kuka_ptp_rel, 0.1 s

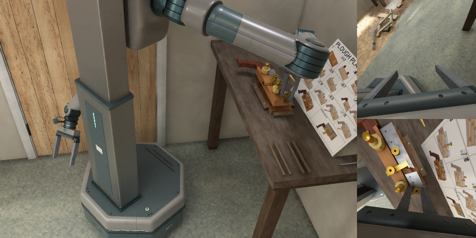R joints 66 81 -87 113 -102 72 14, 442 -510 900, 0 0 -100, 33 -94 0, 29. L joints -4 -6 127 37 127 42 100, -256 251 392, -56 -31 -77, -17 95 -26, 128. Torso joints 794. Base. Camera -753 -1030 1845, 53 51 -67, 71 -70 3

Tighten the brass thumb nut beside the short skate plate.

R: PTP_REL {A1 1.41, A2 -0.02, A3 -1.64, A4 0.03, A5 0.00, A6 -0.25, A7 -11.84}
L: PTP_REL {A1 -0.03, A2 0.04, A3 -0.02, A4 -0.13, A5 -0.05, A6 -0.04, A7 0.09}
